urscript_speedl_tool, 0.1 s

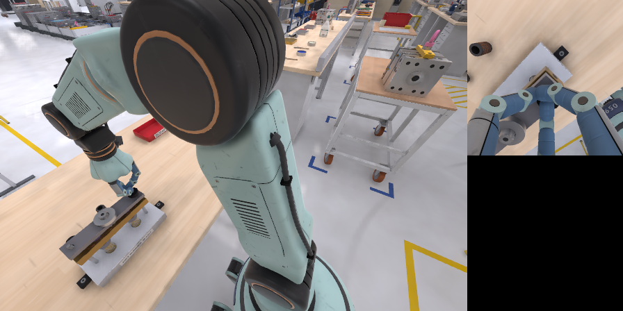R -305 440 305, -1 100 0, 96 1 -27, 6, tips 0 -16 148, 10 -10 142, -1 3 142. Base. Head -66 45. Camera 1467, 0 70 71, 100 0 0

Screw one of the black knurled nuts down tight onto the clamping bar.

speedl(in_tool([0.001, 0.000, -0.066, 0.00, 0.00, 0.00]), a=5)
rq_move(178)
set_thumb([0.000, -0.039, -0.002])
set_index([0.051, 0.026, 0.003])
set_middle([-0.037, 0.020, 0.002])
set_base([0.000, 0.000, 0.00])
set_head([0.00, 0.00])
